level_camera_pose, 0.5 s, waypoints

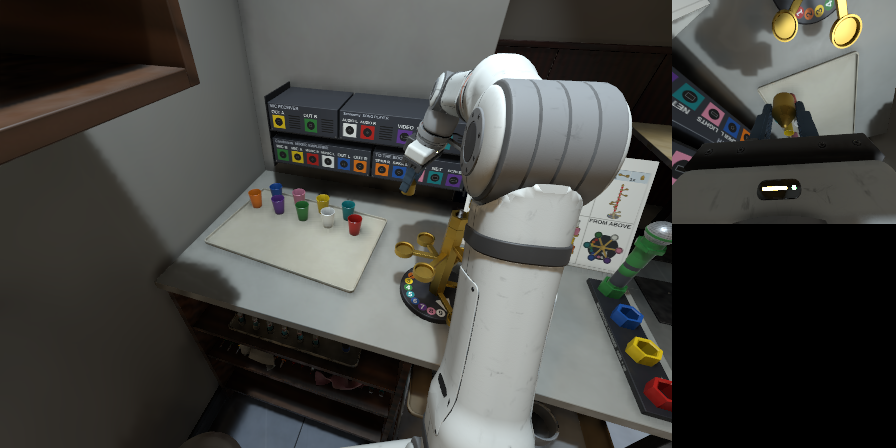R 179 388 632, -19 97 16, -65 0 -76, 32. Base. Head -6 39. Camera 621, 0 63 77, 100 0 0
R545597408481597516435500424032 B500500500 E500500

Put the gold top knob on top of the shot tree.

R558579380476597503486500401022
